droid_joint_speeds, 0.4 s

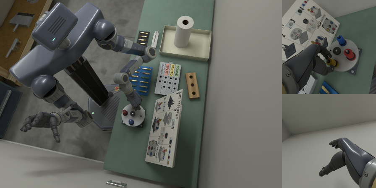R joints 8 29 12 141 1 -12 6, 350 -303 617, 82 -26 50, -52 -1 85, 96, tips 15 -12 123, 21 106 124, 4 106 125, -13 107 122, -28 104 102. L joints 38 49 -89 125 20 -95 60, 391 58 112, 0 -1 -100, -98 19 0, 29, tips 15 -25 124, 23 -69 125, 6 -69 125, -10 -41 66, -22 -40 59. Torso joints 634. Base. Camera 700 -117 1271, -26 21 -94, 75 66 -6

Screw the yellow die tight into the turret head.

[0.00, 0.02, 0.00, 0.00, 0.00, -0.02, 0.00, 0.00, 0.000, 0.000, 0.000, 0.000, 0.000, 0.000, 0.000, 0.000, 0.000, 0.000, 0.000, 0.000, 0.000, 0.000, 0.000, 0.15, 0.06, -0.05, 0.02, 0.14, 0.22, -0.21, 0.88, 0.002, -0.028, -0.007, 0.000, 0.010, -0.002, 0.000, 0.011, -0.005, 0.000, 0.000, -0.005, 0.000, 0.000, 0.000, -0.003, 0.000, 0.000, 0.000]
